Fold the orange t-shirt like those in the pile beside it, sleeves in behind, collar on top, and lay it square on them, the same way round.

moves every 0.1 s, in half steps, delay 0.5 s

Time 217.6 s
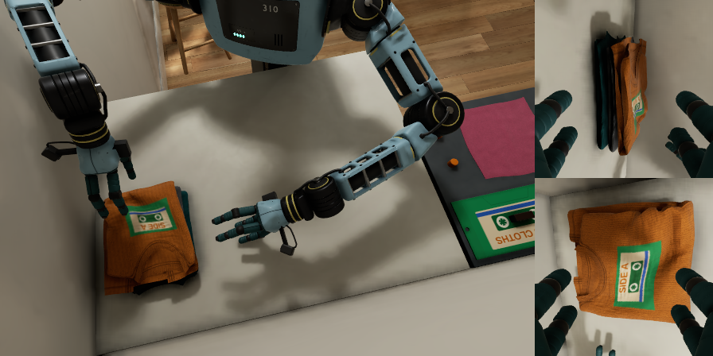C569 R417643301496590456480543588089t519447631i519552631m481552631r481448631e384591394 L474664284409533475468406491088t519552631i519448631m481448631r481552631e586643343

R552494564509498496500 L532478529501498494500
R552494564509498496500 L532476529
R552496564509498498500 L532476529501498494500
R552496564509500498500 L530476530
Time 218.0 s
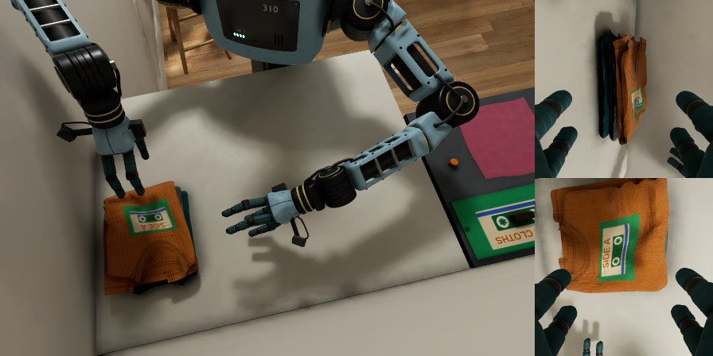C569 R425640311496593462480536591089t519447631i519552631m481552631r481448631e385588396 L480661287410535473466406490088t519552631i519448631m481448631r481552631e592639346

R552498564507500498500 L529476532501498494500
R552496564507498496500 L527476533
R550498564507498496500 L527476533501500494500
R547498559507498496500 L523476532
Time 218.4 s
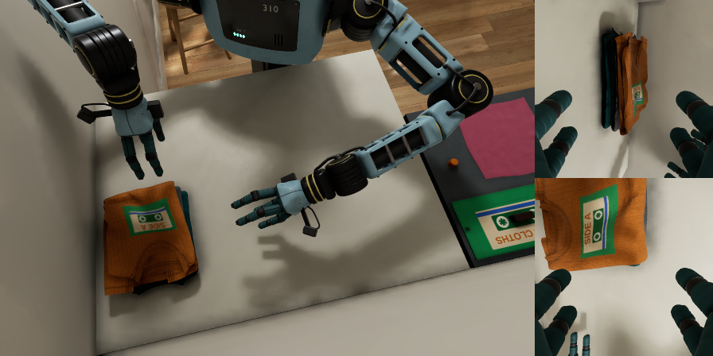C569 R433639321498594467479532592089t519447631i519552631m481552631r481448631e385586399 L485658291412538472464407489088t519552631i519448631m481448631r481552631e597635350

R544498554507498498500e512484503 L519478530501500496500
R538498546 L517482525501498496500
R533498541504500499500 L513484522
R525500533504500499500 L512488517
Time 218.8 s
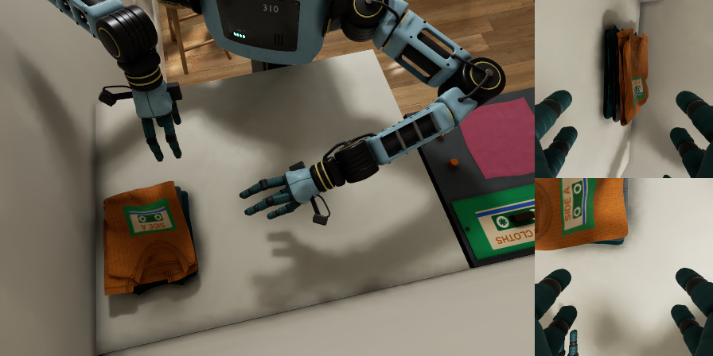C569 R442639331499595470479529593089t519447631i519552631m481552631r481448631e386584400 L490654296413540471462408487088t519552631i519448631m481448631r481552631e602632354

R518500525 L509490515500500498500
R510500517
hold
hold
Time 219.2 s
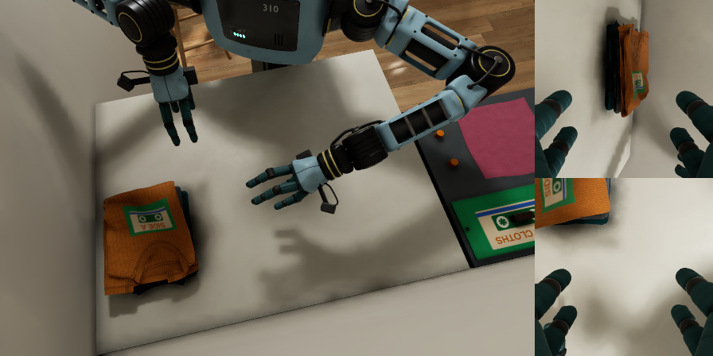C569 R449638340501596473479526594089t519447631i519552631m481552631r481448631e387581401 L494651300414542471460409487088t519552631i519448631m481448631r481552631e605629358

hold
hold
hold
L497498503
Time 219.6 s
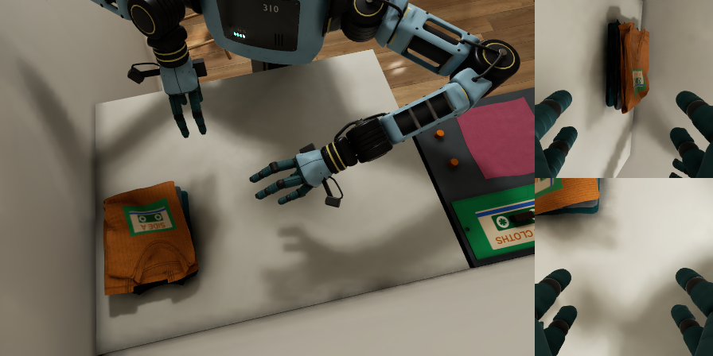C569 R453639344501597475479525595089t519447631i519552631m481552631r481448631e388580401 L496649303415543471459410486088t519552631i519448631m481448631r481552631e607627360

R498500500
hold
hold
hold
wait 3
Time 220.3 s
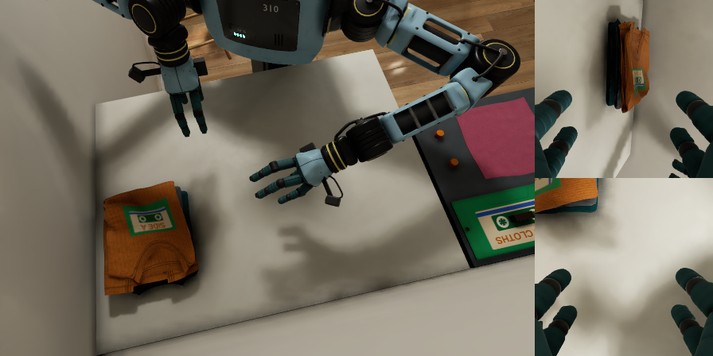C569 R453639345501597475479524595089t519447631i519552631m481552631r481448631e388580401 L496649303415544471459410486088t519552631i519448631m481448631r481552631e607627360

hold
hold
hold
hold
